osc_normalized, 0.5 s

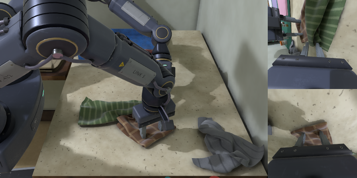R 521 -123 20, 2 20 -98, -95 -30 -8, 50. L 572 -6 39, -9 -71 -70, 1 70 -71, 24. Base. Camera 398 -712 611, 9 80 -59, 99 -11 0

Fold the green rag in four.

[0.000, 0.000, 0.000, 0.000, 0.000, 0.000, 0.09, -0.010, -0.073, -0.059, 0.000, 0.000, 0.000, 0.43, 0.000, 0.000, 0.000]
